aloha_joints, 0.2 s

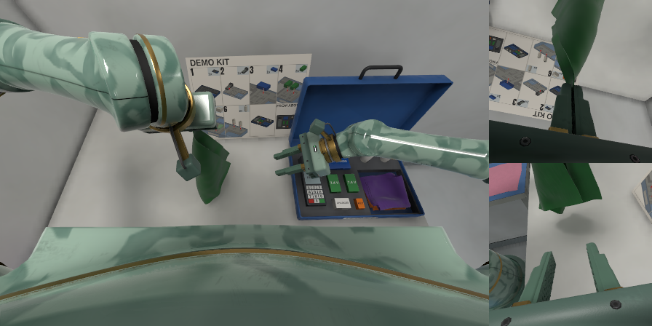R joints 55 58 -88 115 118 -36 -56, 335 -98 192, -1 81 -58, 100 2 0, 39. L joints 87 29 -82 142 119 -140 -15, 337 103 362, 47 4 -88, -8 100 0, 1. Torso joints 454. Base. Head 0 63. Camera 96 0 671, 45 0 -89, 0 -100 0
[1.519, 0.513, -1.430, 2.483, 2.080, -2.446, -0.259, 0.01, 0.959, 1.016, -1.540, 2.002, 2.062, -0.630, -0.971, 0.36, 0.454, 0.000, 0.000, 0.000, -0.001, 1.100]

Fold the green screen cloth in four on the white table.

[1.426, 0.557, -1.337, 2.496, 2.032, -2.428, -0.477, 0.00, 0.959, 1.016, -1.540, 2.002, 2.062, -0.631, -0.971, 0.36, 0.453, 0.000, 0.000, 0.001, -0.002, 1.100]
